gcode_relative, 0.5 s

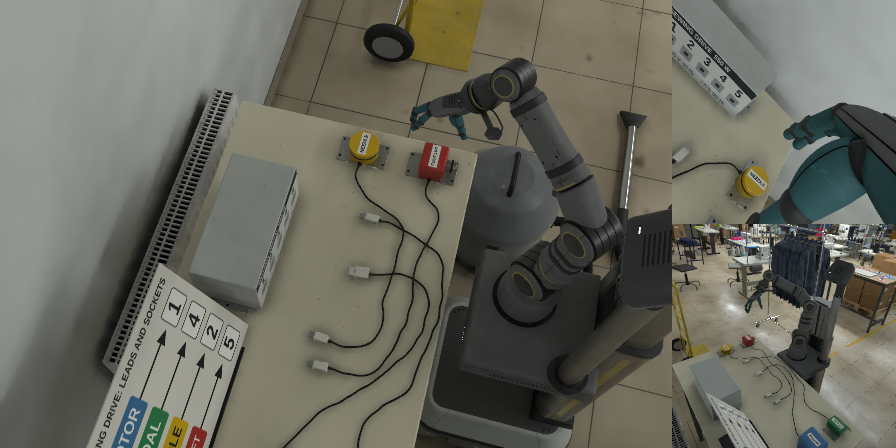R 341 -135 331, 0 0 -100, 100 0 0, 81, tips 13 -10 103, 18 89 104, 3 90 105. Base. Camera 331 713 1633, 11 -42 -90, -97 -26 0

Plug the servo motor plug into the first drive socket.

G91 G1 X-2.3 Y0.4 Z0.7
M100 (base) 14.1 -3.0 0.0
